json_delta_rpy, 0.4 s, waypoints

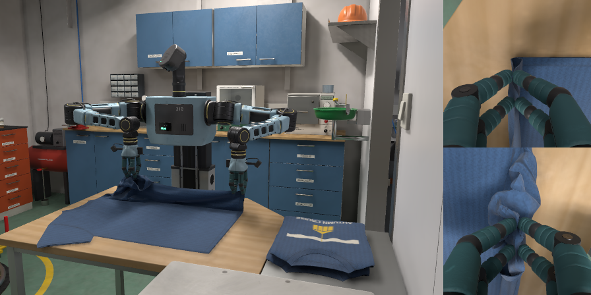R 302 -117 121, 0 0 -100, -99 -14 0, 0, tips 18 -7 132, 19 9 132, -19 8 132, -19 -9 132. L 305 368 93, 0 0 -100, 100 0 0, 0, tips 19 1 131, 19 -11 133, -19 -10 133, -19 5 132. Base. Camera 1672 752 493, -94 -31 -16, -32 95 0

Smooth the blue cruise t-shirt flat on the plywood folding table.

{"right": {"position": {"x": 47.7, "y": 0.8, "z": -3.0}, "rotation": {"roll": -0.1, "pitch": 0.1, "yaw": 0.4}, "thumb": {"thumb_x": 0.0, "thumb_y": 15.5, "thumb_z": -7.2}, "index": {"index_x": 0.0, "index_y": -21.1, "index_z": -11.0}, "middle": {"middle_x": 0.0, "middle_y": -21.2, "middle_z": -11.7}, "ring": {"ring_x": 0.0, "ring_y": 24.4, "ring_z": -13.0}}, "left": {"position": {"x": 32.6, "y": -1.0, "z": -5.6}, "rotation": {"roll": -0.1, "pitch": 4.4, "yaw": 0.0}, "thumb": {"thumb_x": -0.2, "thumb_y": -13.6, "thumb_z": -7.5}, "index": {"index_x": 0.0, "index_y": 24.0, "index_z": -12.2}, "middle": {"middle_x": 0.0, "middle_y": 23.9, "middle_z": -12.7}, "ring": {"ring_x": 0.0, "ring_y": -22.1, "ring_z": -13.0}}, "base": {"forward": 0.2, "left": 0.0, "turn_left": 0.0}}
